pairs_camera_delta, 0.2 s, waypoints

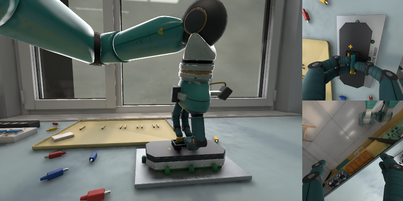R 369 -52 -35, 0 99 10, -83 -6 56, 126, tips 0 -75 146, 12 74 147, -12 74 147. L 80 95 282, -1 94 35, 10 35 -93, 6, tips 0 12 129, 12 -11 130, -12 -11 130. Base. Head 34 6. Camera 181, 0 -100 -10

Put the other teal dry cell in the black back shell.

L: position x=-2 y=+2 z=+0 rotation rx=+0.0 ry=+0.0 rz=-0.4 grip=-3 thumb thumb_x=+0 thumb_y=-2 thumb_z=-1 index index_x=+0 index_y=+1 index_z=+0 middle middle_x=+0 middle_y=+1 middle_z=-1 | base forward=+0 left=+0 turn_left=+0.0
